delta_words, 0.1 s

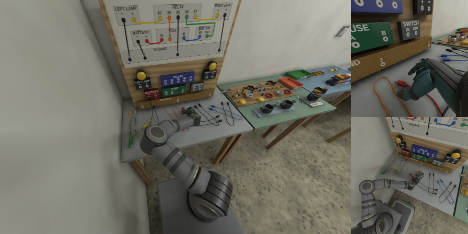R 74 628 624, -55 65 53, 69 0 72, 30, tips 13 10 104, 13 69 105, 5 37 62. Base. Head -15 48. Camera 668, 0 74 67, 100 0 0

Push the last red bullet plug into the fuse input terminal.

R down 3 away 1 tipaway 0 open 1t500500500m500500499 B500500500 E500500
